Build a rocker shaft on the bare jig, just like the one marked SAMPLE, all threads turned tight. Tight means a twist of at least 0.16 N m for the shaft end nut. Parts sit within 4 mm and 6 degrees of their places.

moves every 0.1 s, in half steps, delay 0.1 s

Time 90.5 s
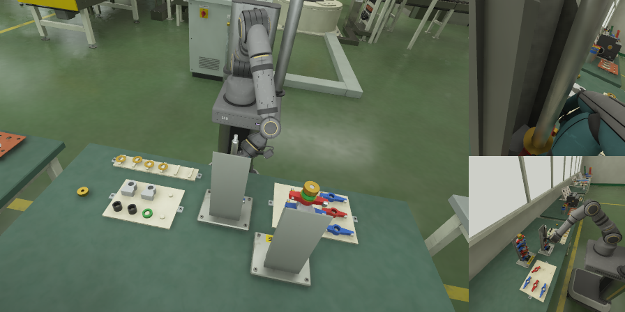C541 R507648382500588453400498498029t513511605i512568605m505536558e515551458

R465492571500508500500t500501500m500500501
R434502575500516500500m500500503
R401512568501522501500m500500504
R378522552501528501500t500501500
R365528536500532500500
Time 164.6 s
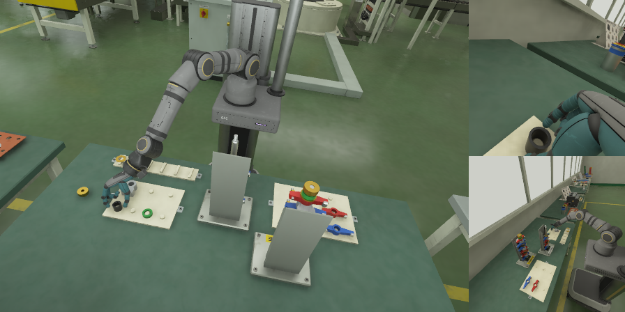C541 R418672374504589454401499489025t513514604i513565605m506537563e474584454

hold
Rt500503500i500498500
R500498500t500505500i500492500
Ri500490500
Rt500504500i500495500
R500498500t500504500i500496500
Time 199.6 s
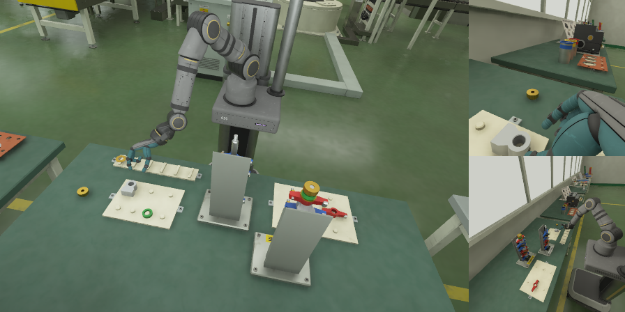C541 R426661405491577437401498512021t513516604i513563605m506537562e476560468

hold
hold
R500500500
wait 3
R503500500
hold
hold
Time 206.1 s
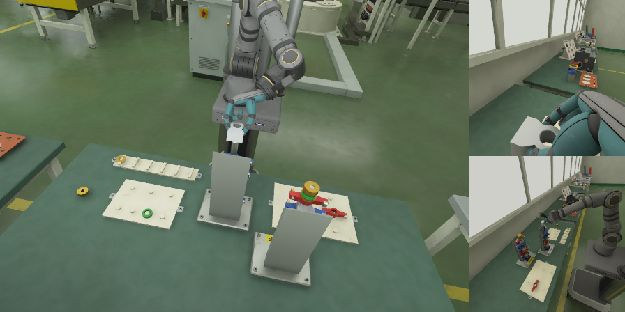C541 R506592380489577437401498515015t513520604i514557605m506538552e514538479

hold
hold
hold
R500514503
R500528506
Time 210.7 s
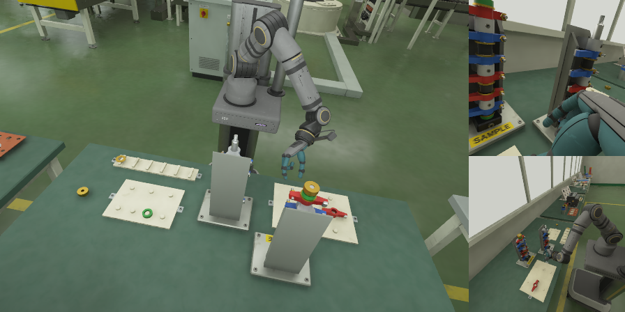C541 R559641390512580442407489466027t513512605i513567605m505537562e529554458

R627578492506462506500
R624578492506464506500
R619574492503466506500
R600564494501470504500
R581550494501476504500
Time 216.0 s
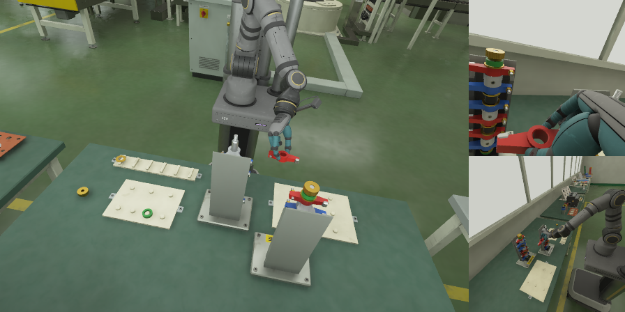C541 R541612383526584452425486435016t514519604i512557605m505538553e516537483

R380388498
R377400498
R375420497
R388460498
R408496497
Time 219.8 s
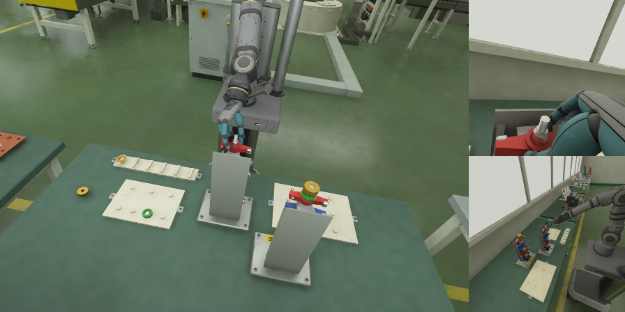C541 R506605382527585454428487432021t513516604i512562605m505536558e513534493

R419498558501514499500m500500502
R401528563503528497500m500500502
R391554561503538497500
R387570560503544497500
R387578560501548496500
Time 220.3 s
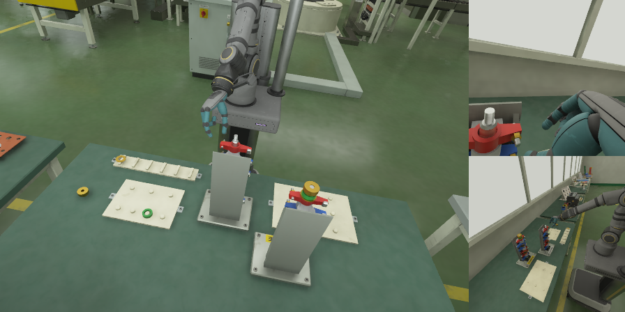C541 R492605392523585452421488440021t513516604i512562605m505536562e515533500

R388580559501550496500
R387580557501550496500
R387578557503548497500
R385580556503548497500
R385580559503550497500e438514454
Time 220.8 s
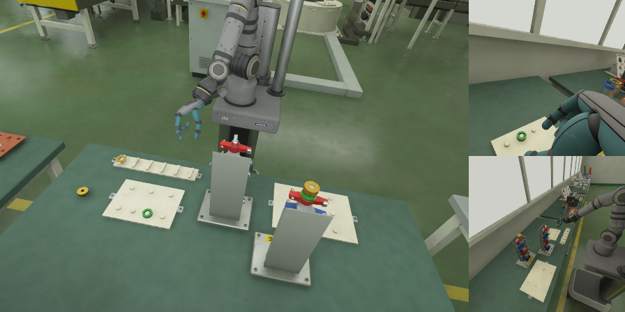C541 R470620403510585448406491468021t513516604i512562605m505536562e510534495

R385580559503550497500
R385580559501550496500
R387580557503548494500
R387580557504548496500
R385580559504550496500
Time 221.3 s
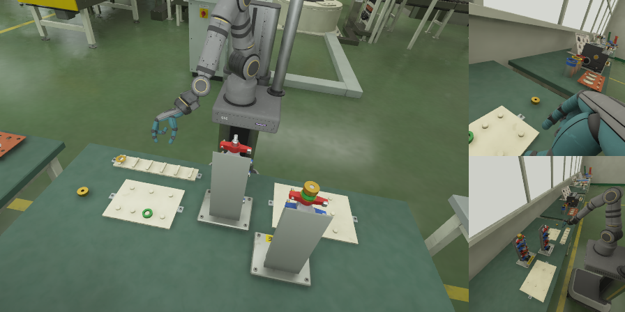C541 R448635414496586449400495499021t513516604i512562605m505536562e498538486

R385580559503550497500
R384580557503550497500
R385580559503550497500
R388578556503548497500
R392574554503546497500
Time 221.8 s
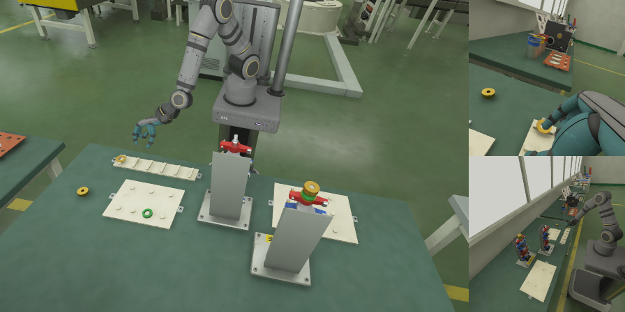C541 R425651425483587454405497531021t513516604i512562605m505536562e484547477

R408564547503540497500
R424552538503532497500e453552485
R452532524501520499500e467536494
hold
R490506504
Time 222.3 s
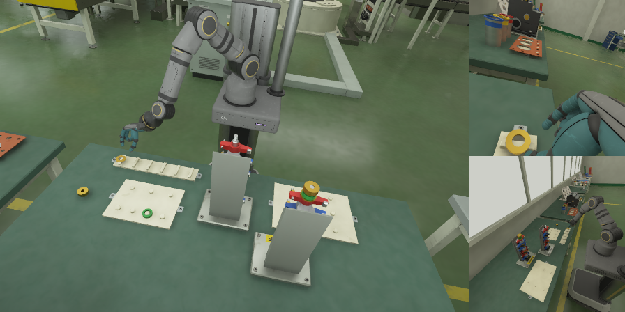C541 R408663434474588461416499554021t513516604i512562605m505536562e473558473

hold
hold
hold
R493508487t499497500i500503500
R484518476501502501500t499495500i500505500
R475532468
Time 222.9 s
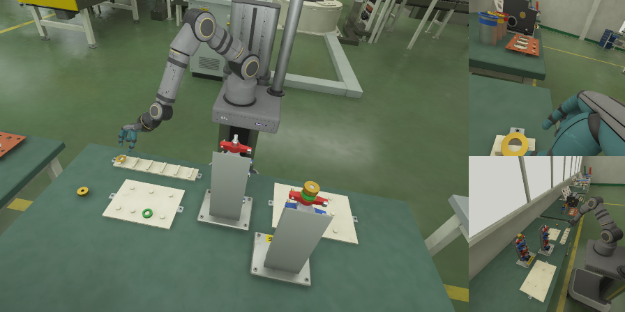C541 R407664435473588461417499555021t513516604i512563605m505536562e472559473

R475540468
R481546476t500498500
R490544485
R496532493
R497518497
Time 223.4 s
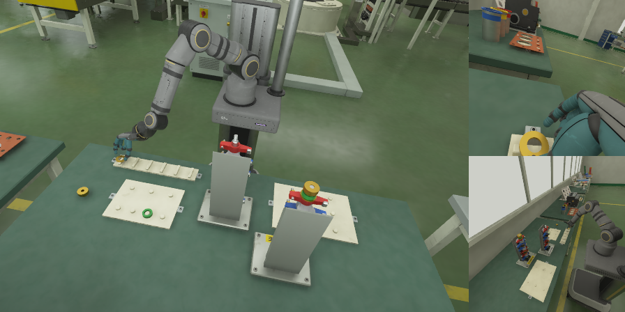C541 R403670430472588462417498556028t512511604i512567605m505536562e469567469

hold
hold
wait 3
R501500499
R503500500
hold
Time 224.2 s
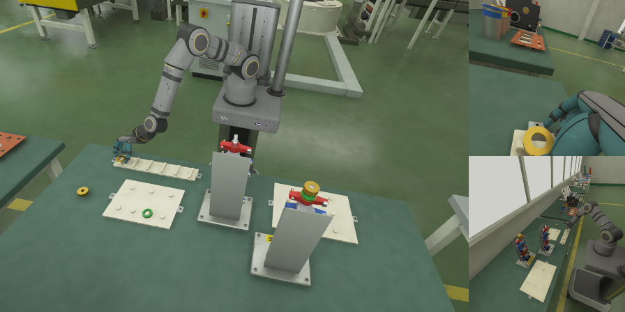C541 R402673429472588462417498556029t512511604i512567605m505536562e468569468

hold
hold
Rt500503500i500497500
Rt500505500i500495500
Rt500505500
Rt500505500i500495500
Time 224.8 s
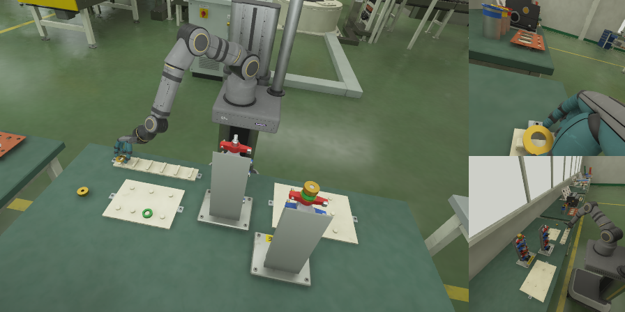C541 R403673429472588462417498556024t513514604i512564605m505536562e468569468

Rt500504500
Ri501496500m500500499
Rm500500498
Rt501504499i501495499m500500497
Rt500505499i500495499
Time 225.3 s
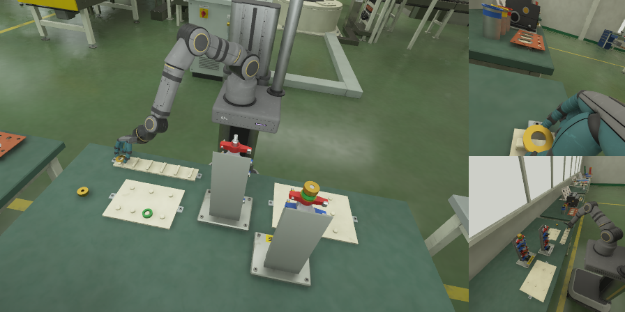C541 R403673429472588462417498556021t513516605i513562606m505536561e468569468

Rm500500498
R501496499m500500498
R501480499
R507462496500498500500
R524444490500496500500
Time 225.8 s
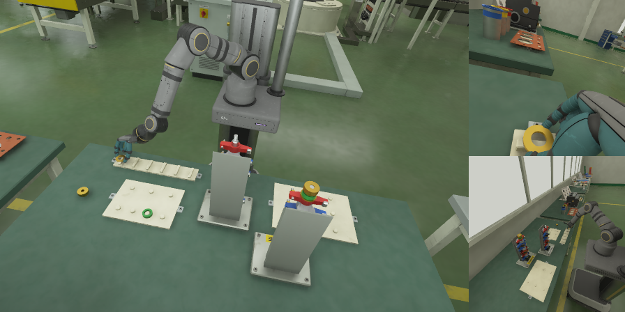C541 R403672429472588462417498556020t513516604i512561605m505536558e468569468

R548434479500492500500
R573424468500488500500
R591416457500484500500
R604412453500482500500
R609410450500482500500
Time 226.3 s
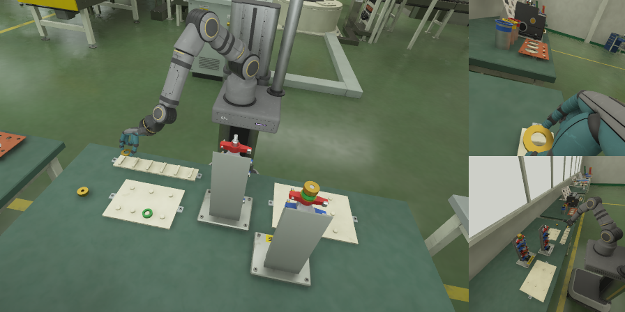C541 R414659424475588460414498550020t513516604i512561605m505536558e475558470

R612410450500482500500
R612410450501482499500
R612408450501482499500
R612408450501482499500
R612408450500480500500
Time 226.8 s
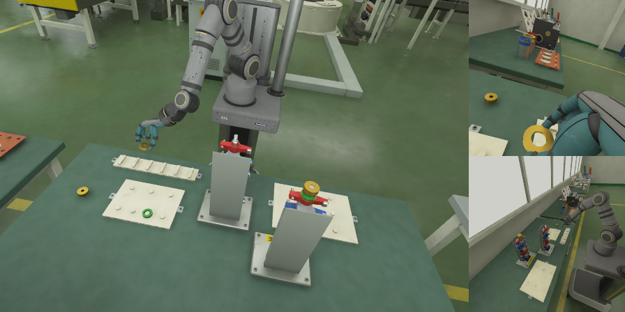C541 R435641415479588457408498540020t512516604i512561605m505536558e489546475

R611410448500480500500
R611410448500480500500
R611410448501482499500
R611408448501482499500
R612408450501482499500
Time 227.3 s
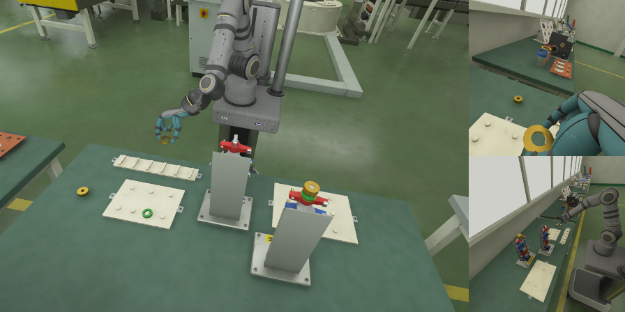C541 R456624405485588455404497528020t512516604i512561605m505536558e501538482

R612408450500482500500
R612410450500480500500
R611410448500480500500
R609410450501482499500
R609408450501482499500
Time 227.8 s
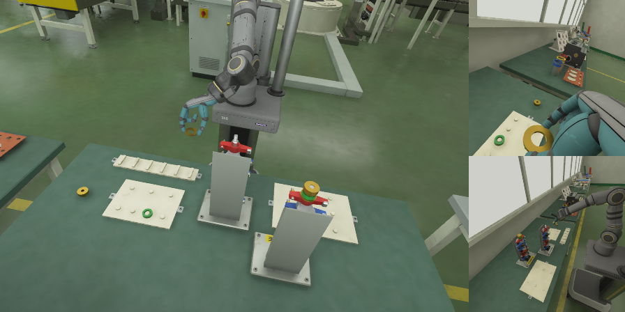C541 R478607395490588454401497516020t512516604i512561605m505536558e508536487

R612412450500482500500
R614426448500480500500
R612450450500480500500
R595484456499480499500
R573514465499484499500e492514465
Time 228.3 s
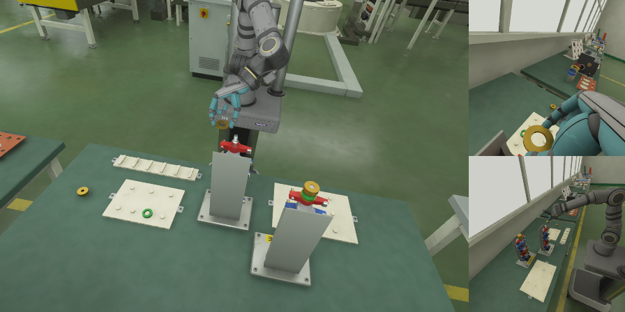C541 R499592386496588453400497504020t512516604i512561605m505536558e511536485

R543524478
R522518488
hold
hold
hold
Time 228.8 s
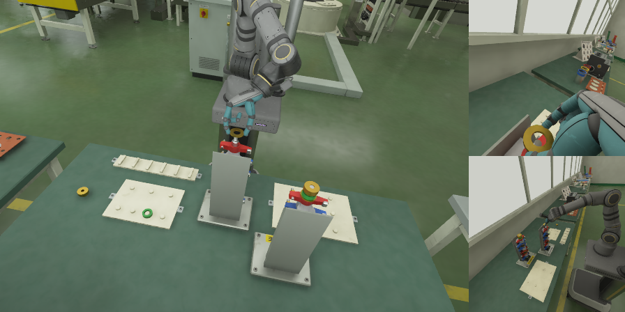C541 R507595382499588453400498498020t512516604i512561605m505536558e510538480

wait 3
R497500500
hold
hold
R496510499t501504500
R496522499
R494530497
R496532499
R496526499
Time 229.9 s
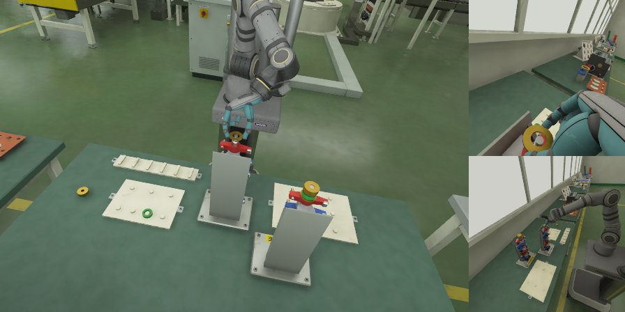C541 R507598382499588453400498498021t513516605i512561605m505536558e509538479

R497522500
R499516499
R500514500
R500510503
R500506506
